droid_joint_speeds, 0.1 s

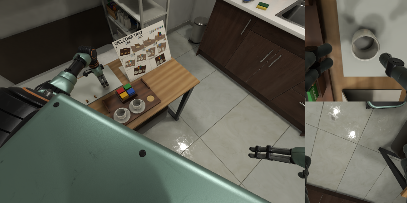R joints -8 91 143 84 -84 -37, 315 -325 340, 0 0 -100, 0 100 0, 126, tips 0 -75 146, 12 74 147, -12 74 147. L joints 11 46 66 46 -84 -137, 433 578 102, 0 -1 -100, 50 87 -1, 67, tips 0 42 145, 12 -41 146, -12 -41 147. Torso joints 859. Base. Camera 111 30 802, 42 22 -88, 46 -89 0

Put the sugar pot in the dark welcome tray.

[0.00, 0.00, 0.01, 0.00, 0.00, 0.01, 0.00, 0.000, 0.000, 0.000, 0.000, 0.000, 0.000, 0.000, 0.000, 0.000, 0.11, -0.02, -0.17, -0.04, 0.03, -0.11, 0.47, 0.000, 0.000, 0.000, 0.000, 0.000, 0.000, 0.000, 0.000, 0.000, 0.000, 0.000, 0.000, 0.00]
